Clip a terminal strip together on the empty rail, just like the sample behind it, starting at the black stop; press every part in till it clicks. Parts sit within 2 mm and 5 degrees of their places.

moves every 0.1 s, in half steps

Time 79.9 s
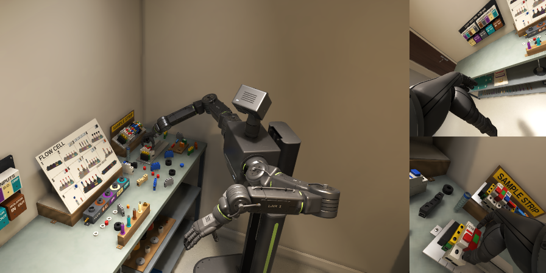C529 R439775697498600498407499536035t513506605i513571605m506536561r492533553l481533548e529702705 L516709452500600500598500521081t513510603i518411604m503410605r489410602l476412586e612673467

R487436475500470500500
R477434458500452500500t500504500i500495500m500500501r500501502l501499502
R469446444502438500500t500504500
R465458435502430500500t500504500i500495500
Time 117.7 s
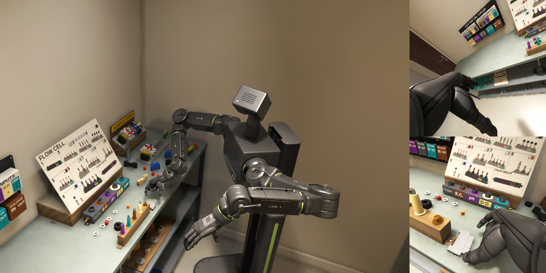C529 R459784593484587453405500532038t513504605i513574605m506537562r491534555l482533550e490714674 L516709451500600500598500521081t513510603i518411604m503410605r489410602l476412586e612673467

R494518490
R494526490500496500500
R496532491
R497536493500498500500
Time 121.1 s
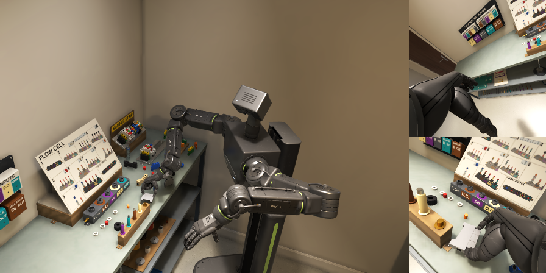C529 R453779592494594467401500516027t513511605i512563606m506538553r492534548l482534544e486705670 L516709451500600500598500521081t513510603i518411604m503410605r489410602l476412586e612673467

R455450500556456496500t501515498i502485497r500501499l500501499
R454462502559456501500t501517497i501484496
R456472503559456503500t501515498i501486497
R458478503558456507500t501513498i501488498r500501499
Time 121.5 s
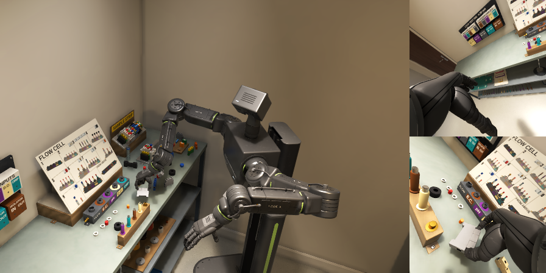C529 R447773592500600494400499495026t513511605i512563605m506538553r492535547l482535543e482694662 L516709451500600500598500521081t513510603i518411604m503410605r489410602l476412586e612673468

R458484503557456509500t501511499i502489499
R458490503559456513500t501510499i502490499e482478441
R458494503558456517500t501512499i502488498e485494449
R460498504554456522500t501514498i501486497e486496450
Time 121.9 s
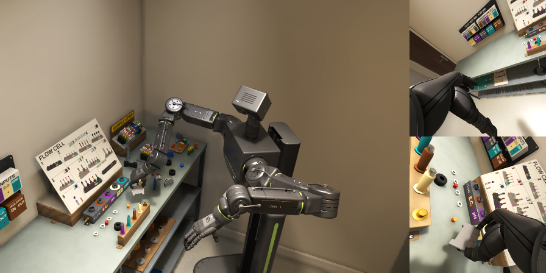C529 R439771594491595528405500468027t513511605i513563606m506538553r492536547l482535543e479689653 L516709451500600500598500521081t513510603i518411604m503410605r489410602l476412586e612673468

R462502504552456524500t501516497i501484496
R462508506551456528500t501518497i501483496
R462512506550456532500t501520496i502481495e490514461
R464518506548456535500e492536480
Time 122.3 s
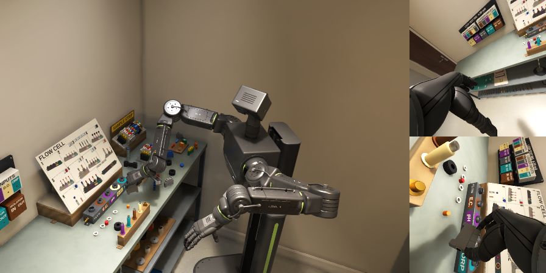C529 R432771595468581549416500446026t513511604i512562605m506538553r492536547l482535543e477690646 L516709451500600500598500521081t513510603i518411604m503410605r489410602l476412586e613673468

R464526506545456537500e493560492
R465536509539460535500e497576505 Le498496500
R469546510535464534500e502584511
R477552509525472528500e505582513
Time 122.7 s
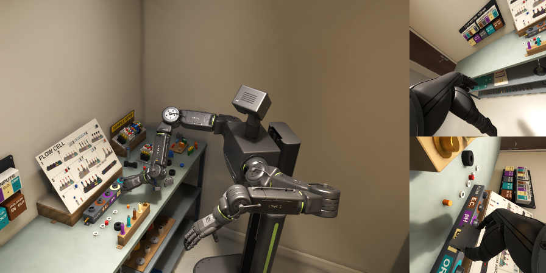C529 R426775596445563556429500430026t513512604i512562605m506538553r492536547l482535543e477700646 L516709451500600500598500521081t513510603i518411604m503410605r489410602l476412586e613672468

R486552507516480520500e508576512
R495538505e507554508
Rt501517497i503484496e505530505
Rt500515498i502486497
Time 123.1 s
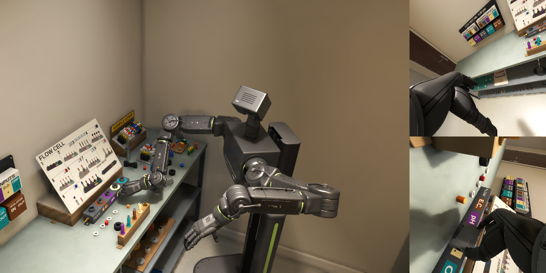C529 R423782596433551554437500422026t513512604i512563605m506538553r492536547l482535543e478709647 L516709451500600500598500521081t513510603i518411604m503410605r489410602l476412586e613672468

Rt500509499i501491498
hold
Rr499500501
Ri501491499m500500501l500500501
hold
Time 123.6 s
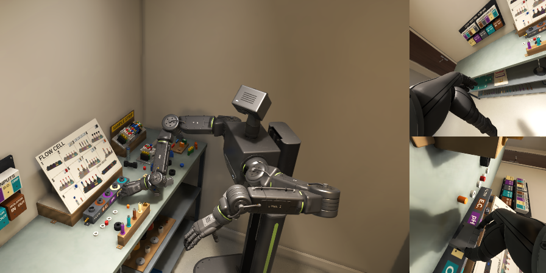C529 R423782596433551554437500422027t513511604i512563605m506538553r491536547l482535543e478710647 L516709451500600500598500521081t513510603i518411604m503410605r489410602l476412586e613672468

hold
hold
R500500502501500496500
R498504502502498492500e503508507
R498506502502498492500e504510511
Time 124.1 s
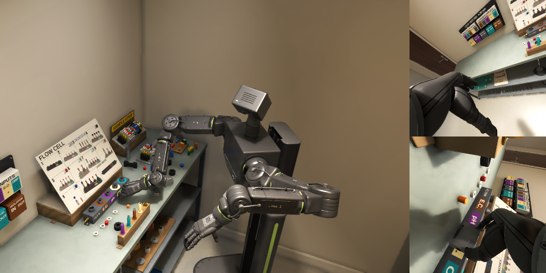C529 R422783596434551554437501422027t513511604i512563605m506538553r491536548l481535543e478710648 L516709451500600500598500521081t513510603i518411604m503410605r489410602l476412586e613672468

R499510504e506518511
R499510504e503514505
R500510502e503514503
R502510502
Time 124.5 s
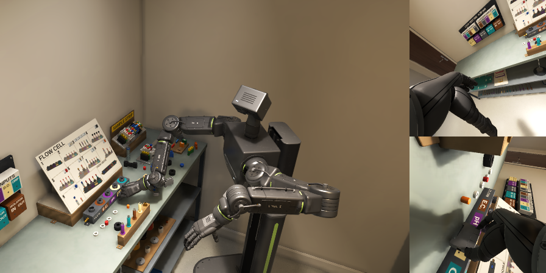C529 R422784597434553554438503422027t513511604i512563605m506538553r491536548l481535543e479712649 L516709451500600500598500521081t513510603i518411604m503410605r489410602l476412586e613672468

R502508500
R502508502
R502506502
R502504502
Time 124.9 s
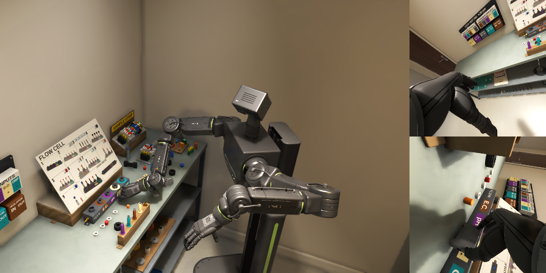C529 R422786597434553554438503422027t513511604i512563605m506538553r491536548l481535543e479714649 L516709451500600500598500521081t513510603i518411604m503410605r489410602l476412586e613672468

hold
hold
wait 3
Rt500507500i501493499
Rt500502500i500497500
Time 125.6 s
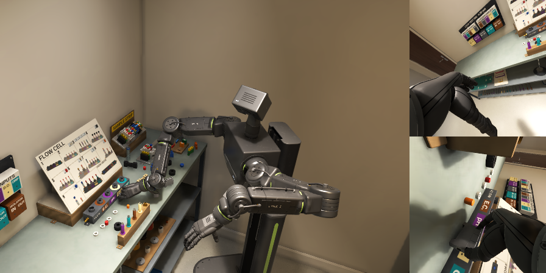C529 R422786597434553554438503422027t513511605i512563605m506538553r491536548l481535543e479714649 L516709451500600500598500521081t513510603i518411604m503410605r489410602l476412586e612672468

R502498502t500499500i500501500
Rt500499500i500502500
Rt500498500i500502500
Rt500498500i500502500
Rt500495500i500507500m500500501r500499501l500500501
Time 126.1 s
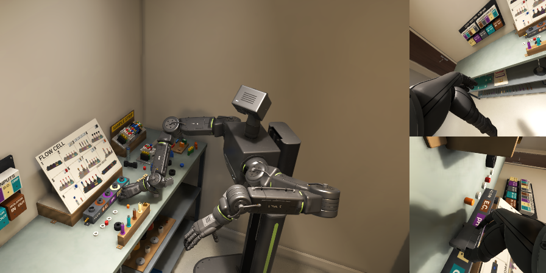C529 R422786597434553554438503422031t513509605i512566606m506538553r491536548l481535543e479714649 L516709451500600500598500521081t513510603i518411604m503410605r489410602l476412586e613672468

Rt500497500m500499504r500498503l501498502
Rt500499500m500498506r500499502l500499502
Rm500499506r501498503l501499504
R502490502498500498500i501500500m500500505r500499505
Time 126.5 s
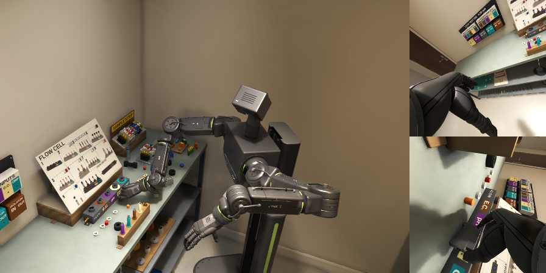C529 R422786597434553554438503422035t513506605i512572606m506536559r491534550l481534546e479714649 L516709451500600500598500521081t513510603i518411604m503410605r489410602l476412586e613672468

R502474502495500493500
R499460504487502485500t499497500i500503500r500501503
R497452505477502474500i500503500r500500501l500500501
R496456507467502464500r500500501l500500501
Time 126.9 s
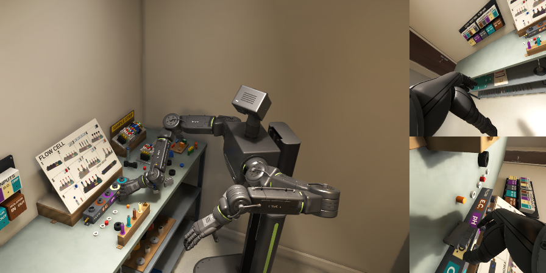C529 R422782597437558552438503422037t513505605i513573606m506537562r492534555l482533548e479710652 L516709451500600500598500521081t513510603i518411604m503410605r489410602l476412586e613672468

R496462509461502454500t500499500r500500501e510450547
R496470509456502449500l500500501
R496474507454502447500
R496480507452502446500
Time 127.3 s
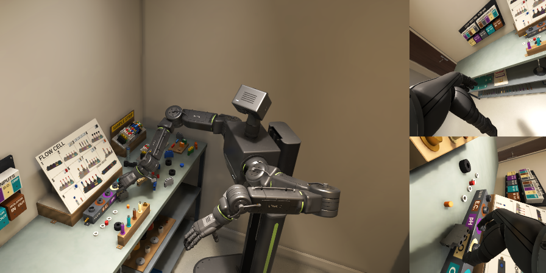C529 R422778597458583536437503422040t513504605i513575606m506537562r492534556l482533550e481702660 L516709451500600500598500521081t513510603i518411604m503410605r489410602l476412586e613672468

R494484509452502446500
R494488509454502449500l501499500
R492490508457502454500
R492490507464502461500
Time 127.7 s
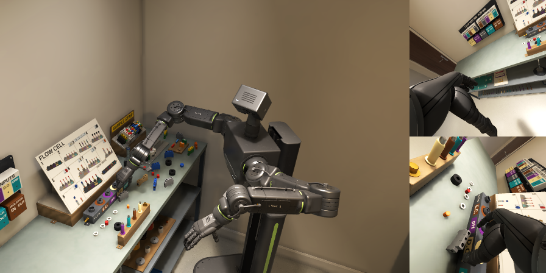C529 R422776598485598515438502422040t513504605i513575606m506537562r492534556l482533550e482698663 L516709451500600500598500521081t513510603i518411604m503410605r489410602l476412586e613672468

R494494507470502469500
R497496503478502479500
hold
hold
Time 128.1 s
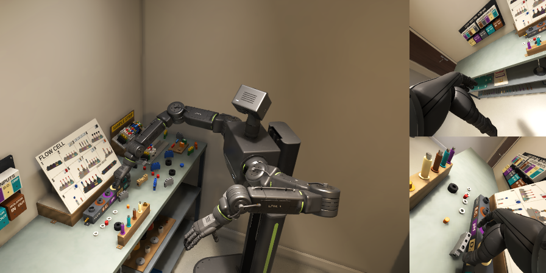C529 R421776598499600502437501422040t513504605i513575606m506537562r492534556l482532550e483700664 L516709451500600500598500521081t513510603i518411604m503410605r489410602l476412586e613672468

hold
hold
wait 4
R504506501
R504514501
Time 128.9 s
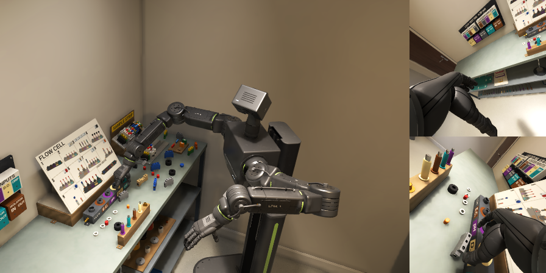C529 R421776598500600500437500422040t513504605i513575606m506537562r492534556l482532550e483700664 L516709451500600500598500521081t513510603i518411604m503410605r489410602l476412586e613672468

R504526501e496512491
R503532503498500500500e496516491
R503536503
R503534503t500502500i500498500
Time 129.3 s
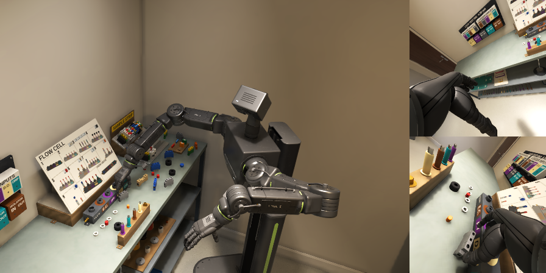C529 R422781598500600500437500422040t513504605i513575606m506537562r492534556l482532550e482703663 L516709451500600500598500521081t513510603i518411604m503410605r489410602l476412586e613673468

R504528501t500504500i500496500
R502520500
R502512500t500504500i500496500
R502508502t500503500i500496500
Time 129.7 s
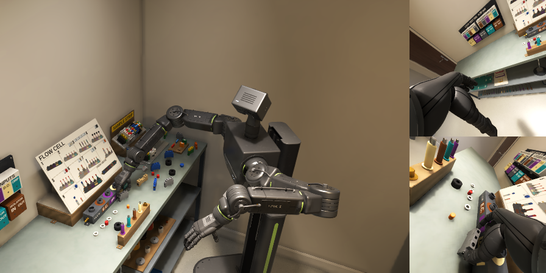C529 R422785598500600500437500422034t513507605i513571606m506537562r492534556l482532550e482705662 L516709451500600500598500521081t513510603i518411604m503410605r489410602l476412586e613673468

Rt500503500i500496500
Rt500503500i500496500
Rt500504500i500495500
Rt500504500i500495500
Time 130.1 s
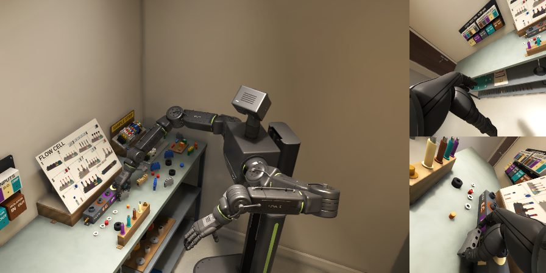C529 R422785598500600500437500422029t513510605i513567606m506537562r492534556l482532550e482705662 L516709451500600500598500521081t513510603i518411604m503410605r489410602l476412586e613673468

Rt500504500i500499500
Rt500506499i500494499r500500499
Rt501513498i502487497m500500498r500500498l500500498
Rt501518497i502481496m500500497r500500497
R502488500l501500498
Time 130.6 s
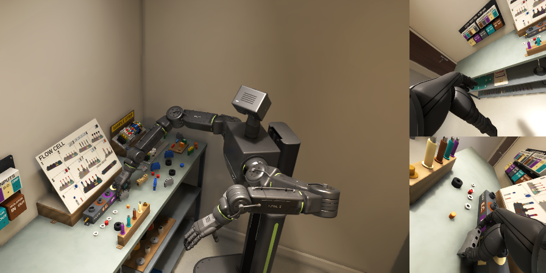C529 R422785598500600500437500422026t513512604i513564605m506537561r492534555l482533549e482705662 L516709451500600500598500521081t513510603i518411604m503410605r489410602l476412586e613673468

R502468500t501519497i502481496m500500497r500500498l501500498
R502440502r500500498
R501410504m500500497r500500498l500500498e508450520 Le498500498
R503384507500502500500e513434525
